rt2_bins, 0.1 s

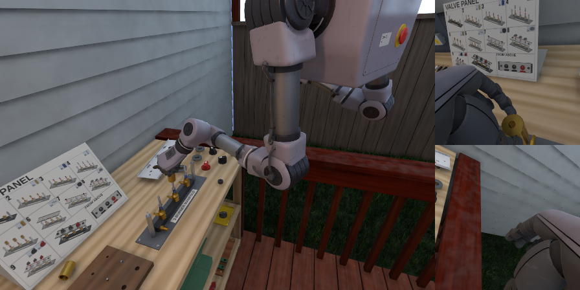R 400 -330 286, 0 0 -100, 100 0 0, 96, tips 15 -12 123, 26 105 124, 5 106 125, -16 106 122, -40 102 103. L 411 326 181, 27 -14 -95, -35 -94 4, 13, tips 14 -27 125, 22 -66 125, 5 -45 63, -12 -42 56, -28 -39 51. Base. Camera -262 617 686, 69 -54 -49, -63 -77 -4

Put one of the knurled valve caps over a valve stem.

0 128 128 128 128 128 128 0 128 128 128 128 128 128 128 128 128 128 128 128 128 128 128 128 128 120 128 128 128 255 128 128 128 128 128 128 128 128 128 128 128 128 128 128 128 128 128 128
